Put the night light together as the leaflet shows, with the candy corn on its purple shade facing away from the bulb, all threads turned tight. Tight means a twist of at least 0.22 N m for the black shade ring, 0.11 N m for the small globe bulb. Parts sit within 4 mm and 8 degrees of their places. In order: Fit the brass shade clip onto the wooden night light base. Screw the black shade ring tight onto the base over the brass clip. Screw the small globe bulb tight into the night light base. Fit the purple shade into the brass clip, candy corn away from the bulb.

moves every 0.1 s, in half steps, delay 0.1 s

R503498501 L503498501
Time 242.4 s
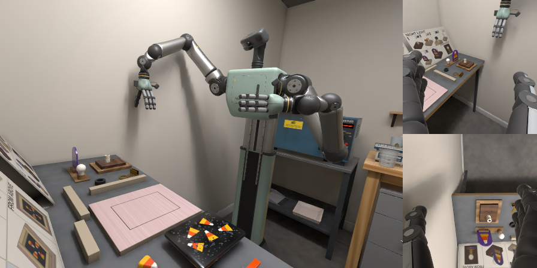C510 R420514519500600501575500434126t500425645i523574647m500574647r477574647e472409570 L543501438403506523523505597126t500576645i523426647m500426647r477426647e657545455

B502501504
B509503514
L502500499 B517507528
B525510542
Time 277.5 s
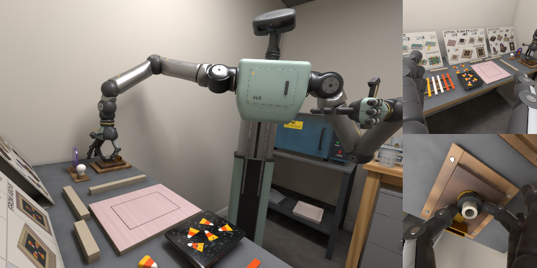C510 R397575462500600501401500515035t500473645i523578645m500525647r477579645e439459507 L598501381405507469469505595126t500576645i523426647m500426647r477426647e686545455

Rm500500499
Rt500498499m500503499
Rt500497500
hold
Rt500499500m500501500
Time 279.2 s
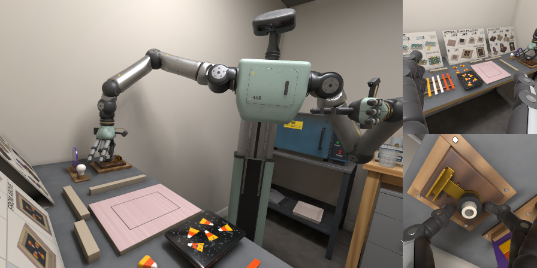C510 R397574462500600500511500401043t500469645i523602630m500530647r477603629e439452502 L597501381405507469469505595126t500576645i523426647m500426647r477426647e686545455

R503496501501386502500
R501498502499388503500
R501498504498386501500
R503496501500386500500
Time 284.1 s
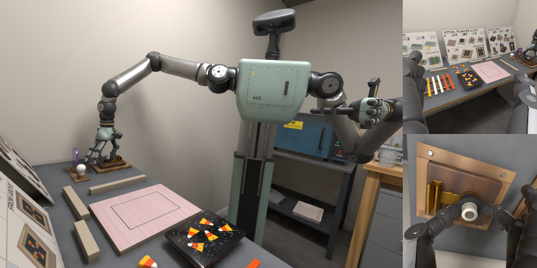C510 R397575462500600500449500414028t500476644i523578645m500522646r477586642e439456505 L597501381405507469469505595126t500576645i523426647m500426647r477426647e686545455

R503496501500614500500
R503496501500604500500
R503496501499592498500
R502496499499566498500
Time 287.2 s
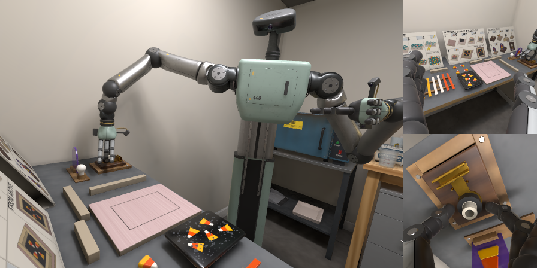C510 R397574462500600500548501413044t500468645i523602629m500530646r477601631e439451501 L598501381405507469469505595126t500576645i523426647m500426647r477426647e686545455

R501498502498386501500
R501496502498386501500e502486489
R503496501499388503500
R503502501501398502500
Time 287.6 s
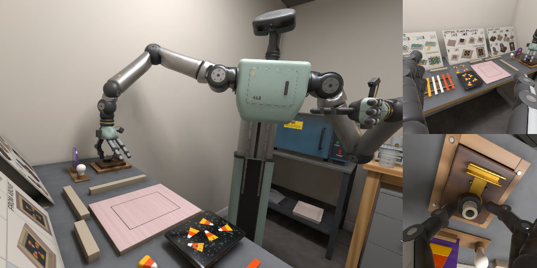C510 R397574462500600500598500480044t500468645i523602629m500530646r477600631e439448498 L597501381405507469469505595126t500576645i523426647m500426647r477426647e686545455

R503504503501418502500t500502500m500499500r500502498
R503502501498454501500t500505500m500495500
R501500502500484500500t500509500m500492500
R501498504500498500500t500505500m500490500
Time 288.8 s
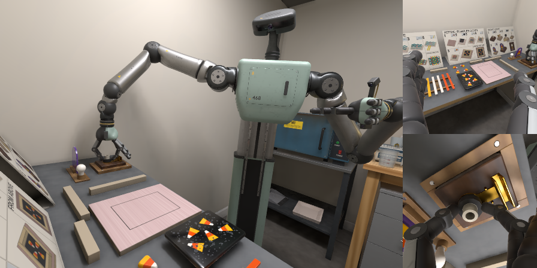C510 R397575462500600500595500530030t500475644i523595635m500523646r477593637e439447495 L597501381405507469469505595126t500576645i523426647m500426647r477426647e686545455

R503496501500602500500t500524491i500493504m500466484r500495503
R502496499500608500500t500527489i500494504m500461481
R502496499500610500500t500530487i500495503m500457477r500497502
R502498499500610500500t500533484i500495503m500454472r500497502
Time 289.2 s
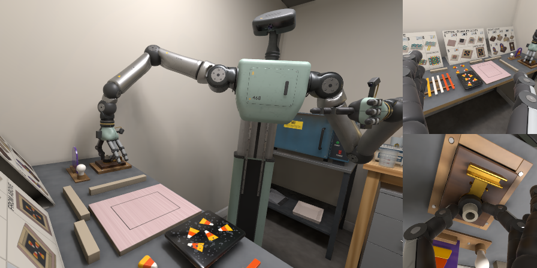C510 R397575462500600500592500460031t500475644i523587641m500524646r477587641e439450499 L597501381405507469469505595126t500576645i523426647m500426647r477426647e686545455

R502498499500610500500i500498501
R502498499500610500500i500498501m500454473r500499500
R500498500500610500500
R500498500500610500500
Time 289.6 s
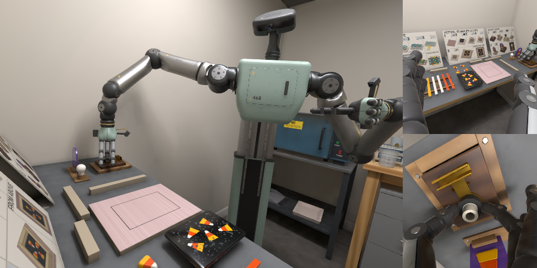C510 R398575462500600500533500405030t500475644i523583643m500523646r477584643e439453502 L598501381405507469469505595126t500576645i523426647m500426647r477426647e686545455

R500498500500608500500i500499500r500497501
R500498500500610500500
R498498501500606500500i500498500r500495502
R499498503500596500500i500497501r500496502
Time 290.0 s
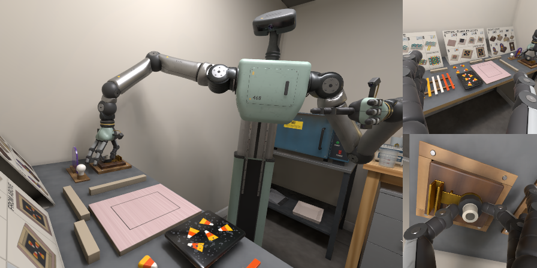C510 R398575462500600501453501412030t500475644i523582644m500523646r477582643e439456504 L598501381405507469469505595126t500576645i523426647m500426647r477426647e686545454

R499498504500580500500
R501498502500546500500
hold
R501498502500504500500
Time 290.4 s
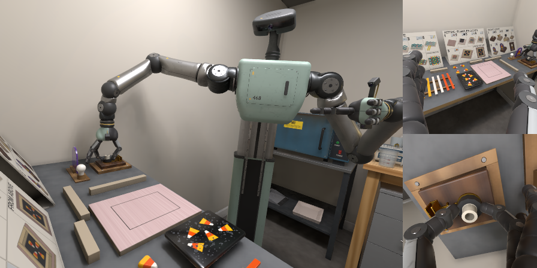C510 R397575462500600500413500450028t500476644i523579644m500522645r477578645e439457505 L597501381405507469469505595126t500576645i523426647m500426647r477426647e686545455

hold
R501498502500506500500
R501498502500530500500
R501498502500552500500
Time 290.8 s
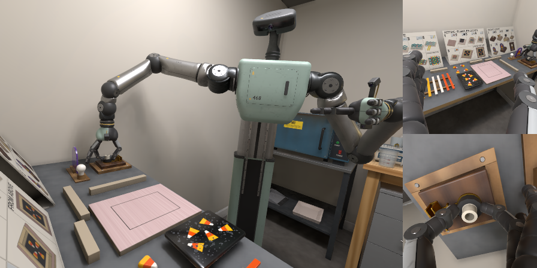C510 R397575462500600500412500452028t500476644i523579644m500522645r477578645e439457505 L598501381405507469469505595126t500576645i523426647m500426647r477426647e686545454

R502498499500540500500
hold
hold
Rt500525490i500499500m500465482
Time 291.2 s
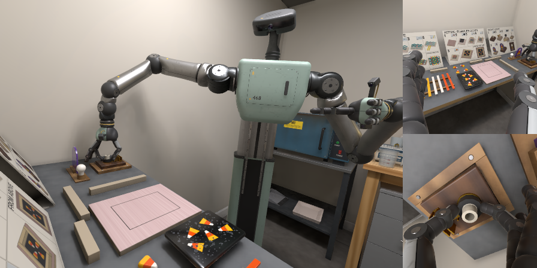C510 R397575462500600500404500474028t500476644i523579644m500522645r477578645e439458506 L598501381405507469469505595126t500576645i523426647m500426647r477426647e686545454

Rt500509498m500487496
Rt500499500i500501500m500500501
Ri500501500m500501500
hold
Rt500500499m500500499
Rt500498500m500502500
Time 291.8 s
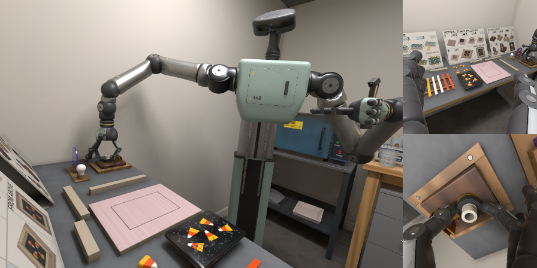C510 R397575462500600500403500475033t500473644i523579645m500524646r477578645e439458506 L597501381405507469469505595126t500576645i523426647m500426647r477426647e686545454

Rt500495500i500508496m500507500r500508496
Rt500493500i500514492m500507500r500514492
Rt500495501i500516491m500505501r500519488
R503496503t500498501i500513491r500513491
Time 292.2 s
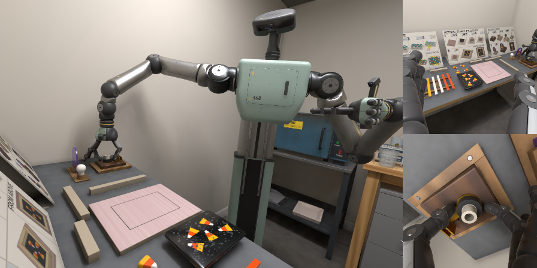C510 R397576462500600500403500475044t500468644i523588640m500530646r477587640e439458506 L597501381405507469469505595126t500576645i523426647m500426647r477426647e686545455

R503482503i500510492r500511492
R501464504500496500500i500507494r500507495
R501448502500466500500
R503440503500432500500
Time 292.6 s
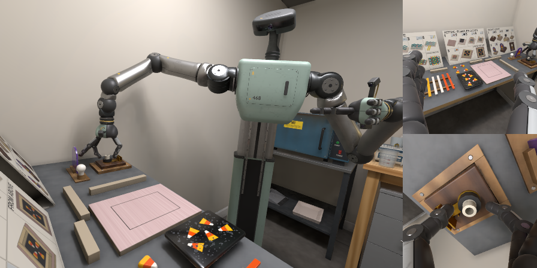C510 R397571462500600500404500471046t500467645i523601631m500531647r477602630e439456507 L597501381405507469469505595126t500576645i523426647m500426647r477426647e686545455

R503438501500410500500r500501499
R501438497500398500500i500501499r500502498
R500450487501394502500
R496464478499394503500
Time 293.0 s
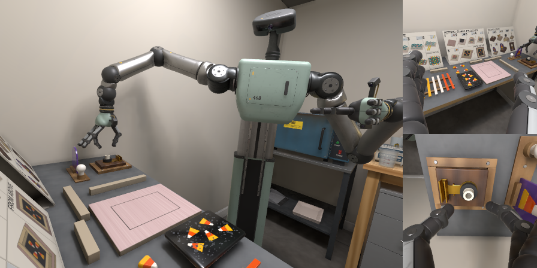C510 R397558461500600500445500416046t500467645i523602629m500531647r477601631e442448508 L598501381405507469469505595126t500576645i523426647m500426647r477426647e686545455

R495478470500394500500
R493488462500394500500r500503497
R493494456500392500500
R493496456501394502500
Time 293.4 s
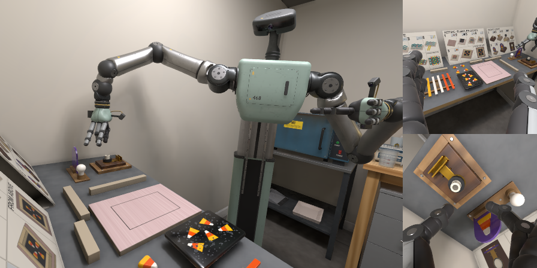C510 R395554453500600500522500402046t500467645i523602629m500531647r477601631e441445502 L597501381405507469469505595126t500576645i523426647m500426647r477426647e686545454

R493498456501394502500
R494498453498394501500
R494498453498394501500
R492498454499394503500
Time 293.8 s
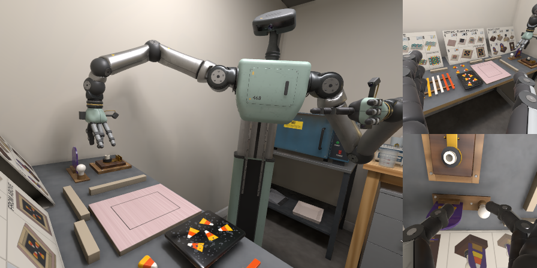C510 R393554443500600500585500448046t500467645i523602629m500531647r477601631e439445493 L598501381405507469469505595126t500576645i523426647m500426647r477426647e686545455

R491498452499392503500
R492498454501394502500
R493498456501396502500
R496504459498400501500
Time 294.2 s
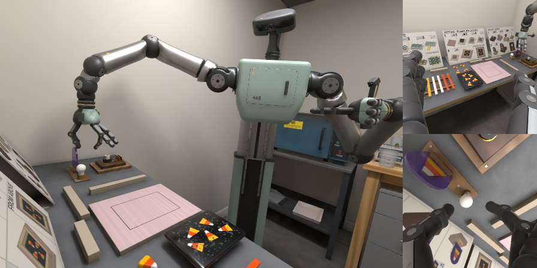C510 R391554433500600501597500525046t500467645i523602629m500531647r477601631e439444481 L597501381405507469469505595126t500576645i523426647m500426647r477426647e686545455

R497524467498422501500
R497542480498452501500
R499546492498478501500
R500536500
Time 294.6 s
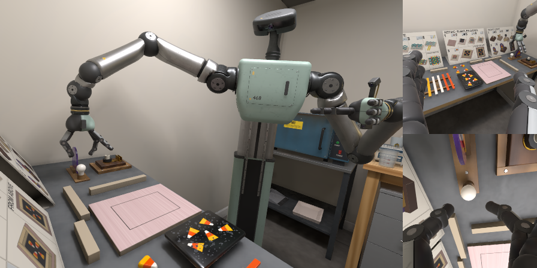C510 R390561426500600500572500569046t500467645i523602629m500531647r477601631e440445469 L598501381405507469469505595126t500576645i523426647m500426647r477426647e686545455

R503518501
hold
hold
hold
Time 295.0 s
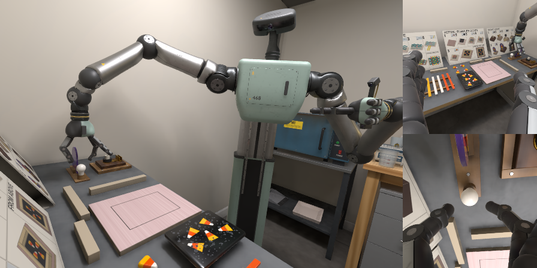C510 R390565426500600500572500569046t500467645i523602629m500531647r477601631e439448468 L597501381405507469469505595126t500576645i523426647m500426647r477426647e686545455

R501508504
R501518504
R501526502
R503530501
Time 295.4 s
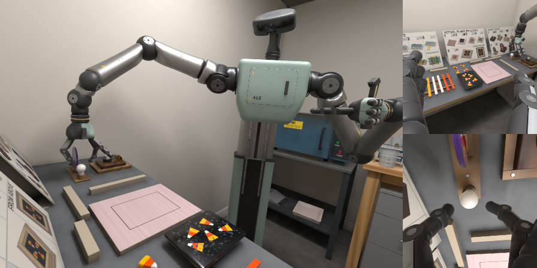C510 R390568426500600500572500569046t500467645i523602629m500531647r477601631e439449468 L597501381405507469469505595126t500576645i523426647m500426647r477426647e686545455

R503528503
R503520503t500502500m500498500r500502498
R503510501t500506500m500494500
Rt500509500m500491500
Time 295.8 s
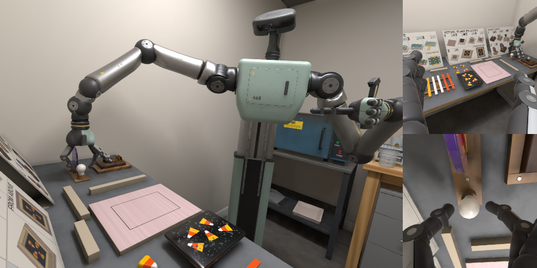C510 R390574426500600500572500569044t500468645i523602629m500530647r477600631e438453466 L597501381405507469469505595126t500576645i523426647m500426647r477426647e686545455

Rt500511500m500489500
Rt500503499i500499501m500495499r500502498
Rt500509498i500496503m500487496r500500499
Rt500514495i500494505m500479491r500497502
